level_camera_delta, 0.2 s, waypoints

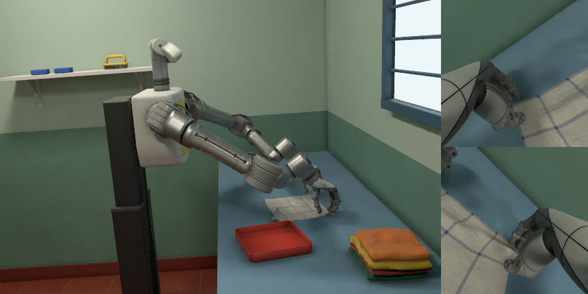R 378 658 1654, 0 100 0, 97 0 23, 29, tips 15 28 134, 25 73 135, 6 73 135, -11 74 131. L 368 649 1877, 0 100 0, -99 0 -15, 28, tips 15 -28 134, 25 -73 135, 6 -73 135, -12 -74 131. Base. Camera 1482, -2 22 98, 100 7 0

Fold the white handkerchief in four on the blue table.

R501496500500500500500t499500500i500501500m500500500r500501500 L499494500t500500500i500500500m500500500r500500500 B500500500
